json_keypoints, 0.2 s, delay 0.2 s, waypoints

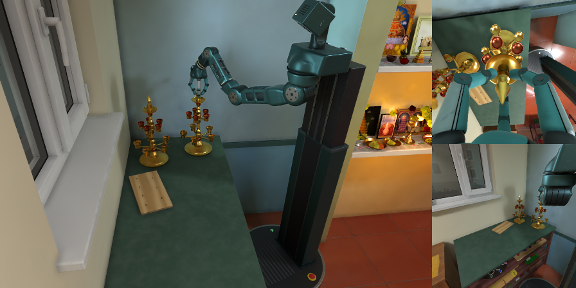R 285 -563 369, 0 0 -100, -58 82 0, 28, tips 0 -24 152, 18 10 152, -19 11 152. Base. Camera 947 925 1019, -40 -76 -51, -89 45 3
{"arm": {"points": [284.9, -563.4, 488.7, 298.9, -582.6, 368.7, 271.3, -543.9, 368.7], "thumb": [0.0, -23.8, 152.3], "index": [17.6, 10.1, 152.1], "middle": [-19.2, 11.1, 152.4]}, "base": [0.0, 0.0, 0.000]}

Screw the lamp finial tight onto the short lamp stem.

{"arm": {"points": [286.1, -563.2, 488.4, 301.5, -584.3, 368.3, 270.7, -541.3, 368.4], "thumb": [0.0, -25.3, 152.3], "index": [21.6, 12.8, 152.3], "middle": [-20.6, 12.2, 152.3]}}
